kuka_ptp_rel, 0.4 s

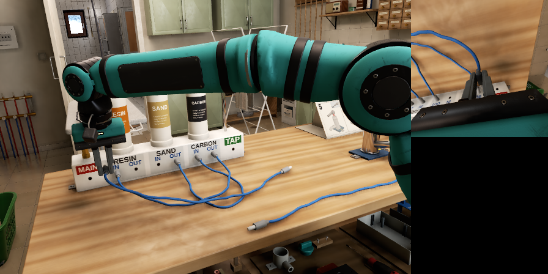R joints -59 24 69 -7 80 44, 528 731 108, 16 4 -99, -27 96 -1, 13. Base. Camera -196 543 398, 95 -8 -30, -10 -99 -6

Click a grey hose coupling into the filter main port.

PTP_REL {A1 1.35, A2 6.37, A3 -5.31, A4 0.16, A5 -1.20, A6 -1.40}
GRIP(0.1)
